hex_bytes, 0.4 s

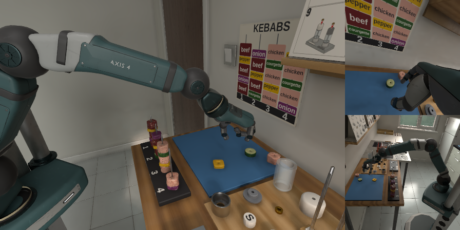R 170 308 475, 8 94 32, 96 1 -27, 28, tips 15 17 124, 15 76 125, 6 44 74. Base. Camera 406, -4 41 91, 100 9 0

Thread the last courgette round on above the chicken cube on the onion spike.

8D19CAA728177FF7CCB53800800800800800800800800800800800800
